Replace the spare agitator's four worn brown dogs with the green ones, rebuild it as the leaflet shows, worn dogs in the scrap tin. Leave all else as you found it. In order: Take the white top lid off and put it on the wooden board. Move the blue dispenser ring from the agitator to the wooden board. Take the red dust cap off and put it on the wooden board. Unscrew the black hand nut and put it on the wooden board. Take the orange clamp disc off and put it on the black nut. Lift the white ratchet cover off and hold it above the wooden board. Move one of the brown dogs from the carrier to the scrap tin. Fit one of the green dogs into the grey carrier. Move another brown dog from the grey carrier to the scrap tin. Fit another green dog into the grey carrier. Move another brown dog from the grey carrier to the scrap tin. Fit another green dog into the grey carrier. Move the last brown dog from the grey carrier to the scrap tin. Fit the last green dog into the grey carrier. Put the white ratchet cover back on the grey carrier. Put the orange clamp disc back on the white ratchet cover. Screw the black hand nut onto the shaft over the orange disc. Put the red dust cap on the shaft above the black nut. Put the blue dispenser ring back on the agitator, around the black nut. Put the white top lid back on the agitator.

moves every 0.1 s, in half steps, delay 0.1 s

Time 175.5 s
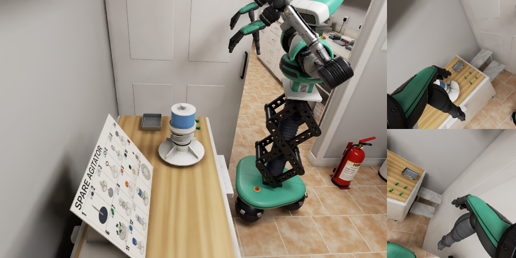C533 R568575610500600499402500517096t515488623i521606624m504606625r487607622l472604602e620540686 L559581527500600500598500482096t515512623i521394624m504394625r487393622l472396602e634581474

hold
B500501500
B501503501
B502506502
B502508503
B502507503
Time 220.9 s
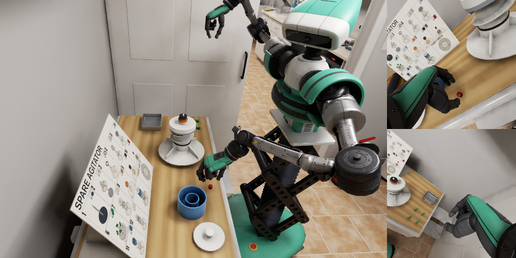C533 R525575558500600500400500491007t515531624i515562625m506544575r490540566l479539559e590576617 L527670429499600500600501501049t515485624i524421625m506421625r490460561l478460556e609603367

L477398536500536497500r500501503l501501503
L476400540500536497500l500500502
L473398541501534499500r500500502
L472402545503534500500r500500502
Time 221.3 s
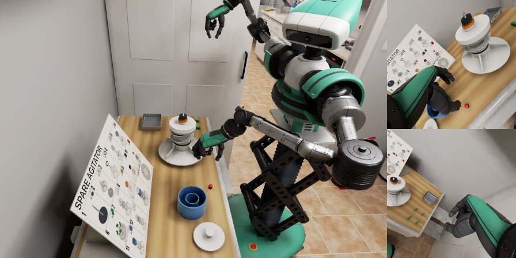C533 R525575558500600500400500491007t515531624i515562625m506544575r490540566l479539559e590576617 L523650437500600500597500476053t515487624i524420625m506419625r490461564l478461559e604599368

L469406548500536500500i499500500r500499501
L465414558500536500500r500499501
L458422565500534500500
L452440575501534499500e412488541
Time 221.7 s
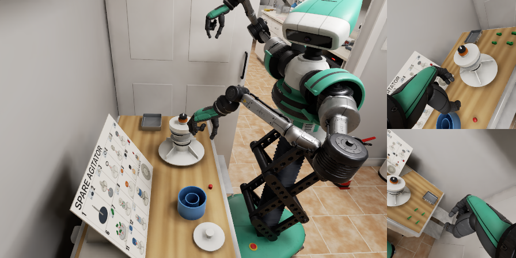C533 R525575558500600500400500491007t515531624i515562625m506544575r490540566l479539559e590576617 L516633448500600500588500453053t515487624i523419625m506419625r490460566l478461560e591597372

L446458584501534499500
L444476590501536501500
L444488592501536501500
L445500588501534501500
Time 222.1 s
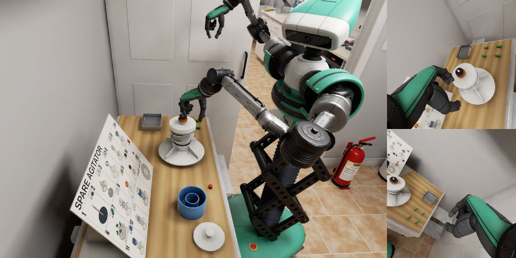C533 R525575558500600500400500491007t515531624i515562625m506544575r490540566l479539559e590576617 L505627465500600500574500433053t515487624i523419625m506419625r490460566l478461560e573597384

L449508581500534500500
L462522558501534501500
L480532533500540503500
L493528510500564503500
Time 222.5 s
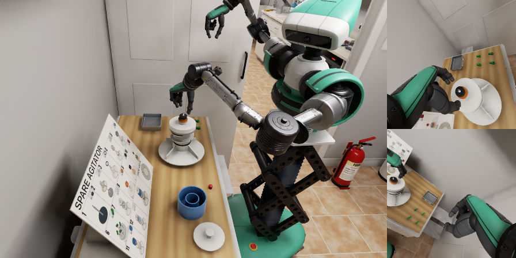C533 R525575559500600500400500491007t515531624i515562625m506544575r490540566l479539559e590576617 L497630478500600500555500416053t515487624i523419625m506419625r490460566l478461560e563599395

L500514500500592500500
L500504497501612499500e461504565
L500500500500620500500
L500498503500622500500
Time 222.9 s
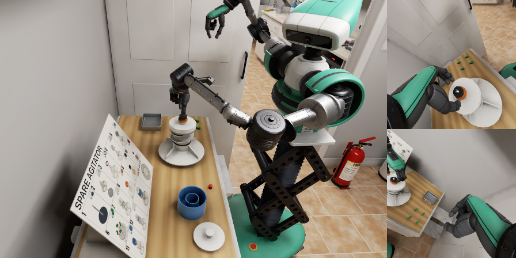C533 R525575558500600500400500491007t515531624i515562625m506544575r490540566l479539559e590576617 L497632478500600500487500401053t515487624i523419625m506419625r490460566l478461560e556601407

L503500503500616500500
L503500503500578500500
L501498499499534499500
hold
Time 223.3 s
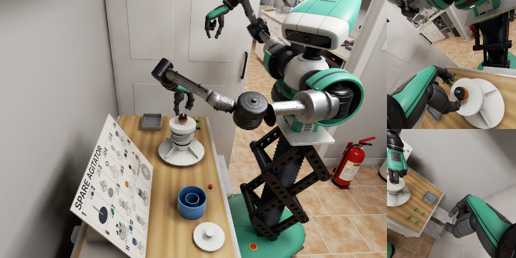C533 R525575559500600500400500491007t515531624i515562625m506544575r490540566l479539559e590576617 L497631479500600501436501423053t515487624i523419625m506419625r490460566l478461560e550598424

hold
L501500499499500501500
hold
hold
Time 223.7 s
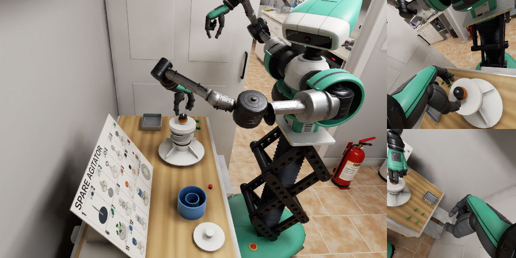C533 R525575558500600500400500491007t515531624i515562625m506544575r490540566l479539559e590576617 L497631478500600500436500423053t515487624i523419625m506419625r490460566l478461560e550597424

L500500500
L500506500t500495500i500505500m500505500
L501520499t500489500i500511500m500511500
L503532500t500488500i500512500m500512500
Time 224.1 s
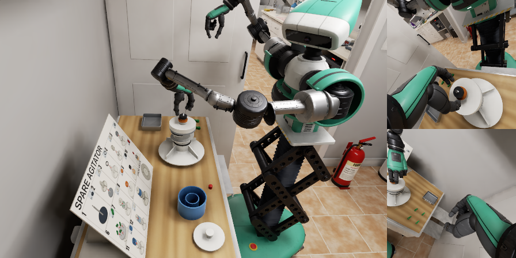C533 R525575558500600500400500491007t515531624i515562625m506544575r490540566l479539559e590576617 L497633478500600500436500423044t515483624i523424625m506424625r490460566l478461560e550598424

L501534499t500489500i500511500m500512500
L501524499t500491500i500510500
Lt501503500i500504500m500505500
L501504501t501498499i500501499m500502499
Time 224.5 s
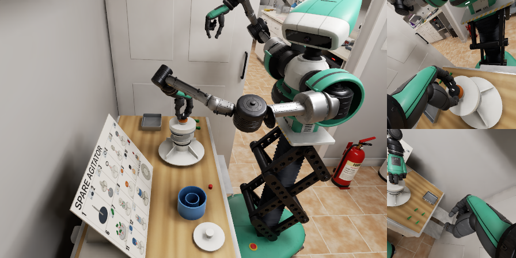C533 R525575558500600500400500491007t515531624i515562625m506544575r490540566l479539559e590576617 L497638478500600500436500423026t514476625i524435626m506435626r490460566l478461560e550601423

L500502500t503485496i499505498m500506497r500500498l501500498
Lt503472491i499510496m500510495r500500497
Lt504469489i498513496m500512495l501500497
Li498514496m500513495r500500497
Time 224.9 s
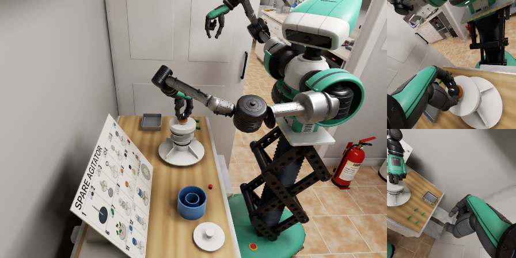C533 R525575558500600500400500491007t515531624i515562625m506544575r490540566l479539559e590576617 L497638478500600500436500423022t514473623i524435624m506436624r490460563l479461558e550601423

Lr500500497l501500497
L501498501500494500500e503496491
L501498501500484500500t505471490r500500497l500500498e506498479
L501500499500474500500l500500498
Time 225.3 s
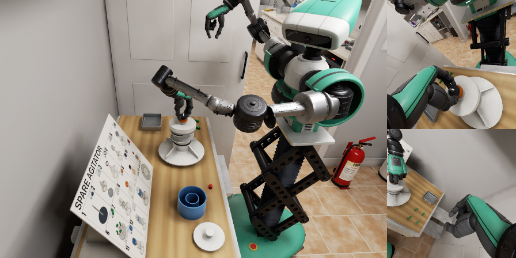C533 R525575558500600500400500491007t515531624i515562625m506544575r490540566l479539559e590576617 L497638478500600500440500420022t513473624i524436625m507436625r490460560l479461555e551600422

L501500499500468500500
L500500500499464501500t508471489r500499498l500499498
L500500500500460500500
L499500501501466501500t511471490m498515494r500499498l500499498
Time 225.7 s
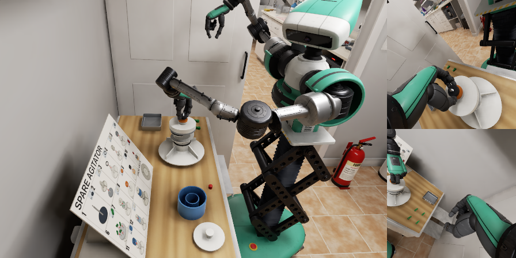C533 R525575558500600500400500491007t515531624i515562625m506544575r490540566l479539559e590576617 L497638478500600500460500408022t509473623i524437625m507435625r490460558l479460553e553603414

L499500501501480501500t513470490r500499499
hold
hold
L494500503t513471489m499517492r499499499l500499499
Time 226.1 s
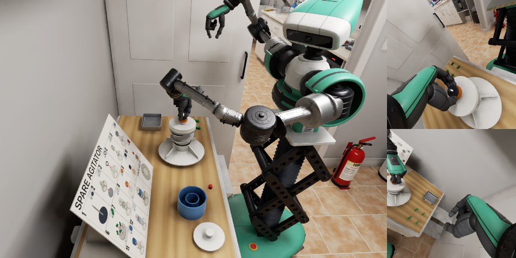C533 R525575558500600500400500491007t515531624i515562625m506544575r490540566l479539559e590576617 L498638478500600500467500405022t510473624i524438625m506435625r490459557l479459551e554604411

hold
L496500502500498500500
L493500502500490500500
L493500502500480500500
